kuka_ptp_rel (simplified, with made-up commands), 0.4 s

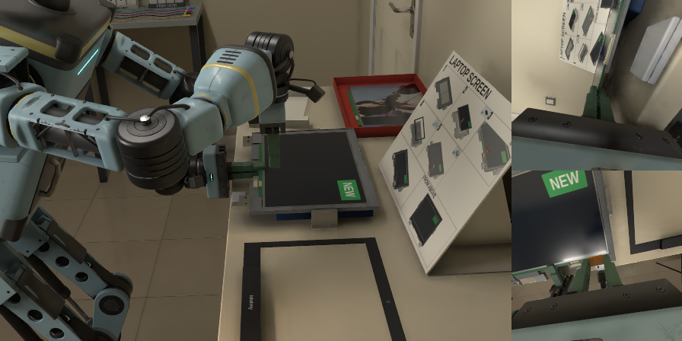R joints 110 32 -73 93 85 -103 59, 540 -165 132, 1 0 -100, 0 -100 0, 25. L joints 83 9 -105 102 -37 -101 11, 508 -21 34, 100 -1 2, 2 0 -100, 3. Torso joints 405. Base. Camera 539 -1260 657, -3 89 -45, 100 1 -5

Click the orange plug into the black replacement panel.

R: GRIP(0.0)
L: PTP_REL {A1 -0.03, A2 -0.05, A3 0.32, A4 0.15, A5 0.66, A6 0.12, A7 -0.45}
L: GRIP(17.5)
